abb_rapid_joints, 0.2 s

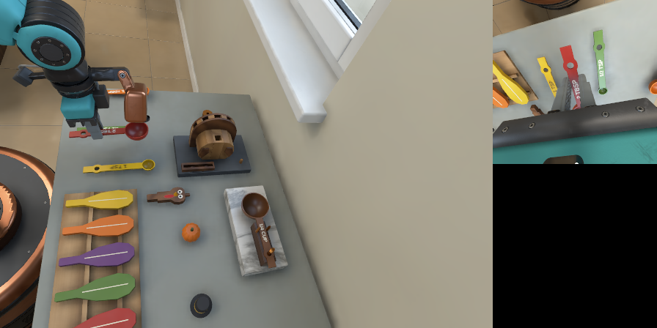R joints -11 -21 135 0 59 4, 430 68 808, 12 2 -99, -12 99 0, 15. Camera 577 -365 1322, 29 55 -78, 96 -12 27
MoveAbsJ [-10.7,-21.1,135.0,-0.5,59.2,4.3], vmax, fine, tool0;
g_MoveTo 14.9;

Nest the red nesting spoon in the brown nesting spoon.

MoveAbsJ [-9.8,-21.2,127.5,-0.3,70.4,1.8], vmax, fine, tool0;
g_MoveTo 0.0;
